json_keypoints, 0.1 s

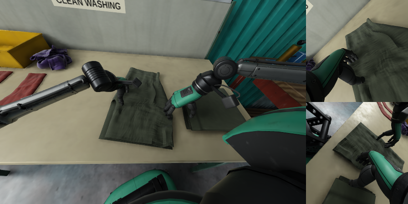R 299 -261 877, -15 -17 -97, 44 87 -22, 70, tips 15 4 124, 21 89 125, 4 90 125, -13 87 122, -27 85 110. L 508 -84 850, 1 -3 -100, -87 49 -2, 64, tips 15 -7 125, 21 -86 125, 4 -86 125, -13 -86 122, -28 -88 109. Base. Head -26 40. Camera 161 -37 1224, 55 -33 -77, -43 -90 9
{"right": {"points": [317.4, -240.5, 993.8, 279.6, -300.3, 886.9, 318.9, -221.6, 867.0], "thumb": [15.1, 3.9, 124.4], "index": [21.4, 88.6, 125.3], "middle": [4.0, 89.6, 125.0], "ring": [-12.8, 87.2, 121.6], "little": [-26.6, 85.1, 110.3]}, "left": {"points": [507.8, -79.8, 970.3, 471.7, -63.3, 849.5, 545.2, -104.3, 851.2], "thumb": [15.0, -7.1, 124.6], "index": [20.9, -86.3, 125.2], "middle": [4.2, -86.3, 125.2], "ring": [-12.5, -86.2, 121.9], "little": [-27.6, -88.1, 109.4]}, "base": [0.0, 0.0, 0.000], "head": [-0.451, 0.700]}

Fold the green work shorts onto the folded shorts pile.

{"right": {"points": [321.0, -244.9, 1003.4, 282.5, -298.2, 894.5, 323.5, -225.8, 877.6], "thumb": [15.1, 7.7, 124.4], "index": [20.9, 85.8, 125.3], "middle": [4.0, 87.5, 124.9], "little": [-27.5, 89.5, 109.2]}, "left": {"points": [508.0, -78.7, 976.8, 471.7, -61.6, 856.1, 544.7, -104.4, 857.7], "thumb": [14.8, -7.1, 124.6], "index": [20.9, -86.7, 125.2], "middle": [4.3, -87.0, 125.2], "ring": [-12.5, -86.9, 121.8], "little": [-27.4, -89.0, 109.4]}, "base": [0.0, -0.1, 0.000]}
